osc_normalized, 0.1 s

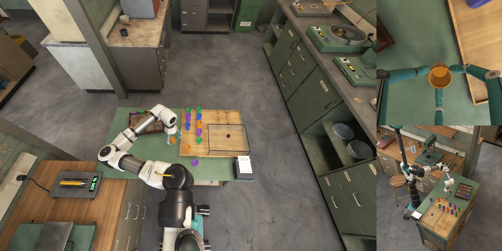R 111 -573 46, 0 0 -100, -68 73 0, 41, tips 0 -27 199, 24 14 200, -23 13 200. Base. Head -88 58. Camera -17 -79 1050, 2 -52 -85, -100 -3 0

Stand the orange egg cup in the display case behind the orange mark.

[0.001, 0.000, 0.036, 0.000, 0.000, 0.000, 0.73, 0.000, 0.042, -0.014, -0.044, -0.027, -0.017, 0.054, -0.028, -0.019, 0.000, 0.000, 0.000, 0.000, 0.000]
